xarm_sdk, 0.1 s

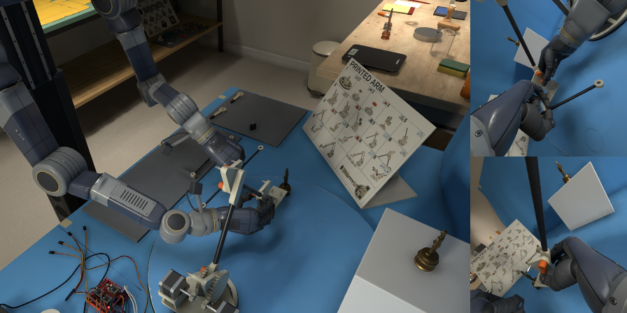R 643 30 118, 7 98 -19, 100 -7 2, 27, tips 15 25 125, 19 67 125, 4 67 125, -12 67 122, -27 69 109. L 543 72 111, 25 28 -93, -93 34 -15, 0, tips 17 -37 106, 20 -53 108, 7 -45 63, -11 -42 56, -22 -42 51. Base. Camera 901 -576 816, -37 67 -65, 88 48 -1
right.set_servo_cartesian([642.8, 30.1, 118.5, 175.3, -78.8, 90.6])
right.set_gripper_position(239)
right.move_thumb(14.6, 25.1, 124.7)
right.move_index(19.0, 66.6, 125.3)
right.move_middle(3.8, 67.5, 125.4)
right.move_ring(-12.3, 67.0, 122.0)
right.move_little(-27.3, 69.0, 108.9)
left.set_servo_cartesian([542.6, 71.8, 111.1, -171.1, 20.1, -107.1])
left.set_gripper_position(0)
left.move_thumb(17.3, -37.3, 106.1)
left.move_index(19.8, -52.6, 108.0)
left.move_middle(6.6, -44.7, 62.8)
left.move_ring(-10.5, -42.3, 56.2)
left.move_little(-21.9, -41.6, 51.1)
base.move(0.0, 0.0, 0.0)

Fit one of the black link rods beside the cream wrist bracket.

right.set_servo_cartesian([643.0, 30.1, 118.4, 175.2, -78.8, 90.6])
right.set_gripper_position(109)
right.move_thumb(19.3, 53.9, 114.9)
right.move_index(20.2, 39.6, 114.4)
right.move_middle(3.8, 62.5, 124.4)
right.move_ring(-12.3, 67.1, 122.0)
right.move_little(-27.4, 69.2, 108.9)
left.set_servo_cartesian([545.2, 65.9, 122.2, -170.1, 26.5, -113.7])
left.move_thumb(17.5, -40.3, 104.2)
left.move_index(20.3, -47.8, 104.9)
left.move_middle(6.6, -44.8, 62.8)
left.move_ring(-10.7, -42.5, 55.9)
left.move_little(-21.2, -40.8, 51.7)
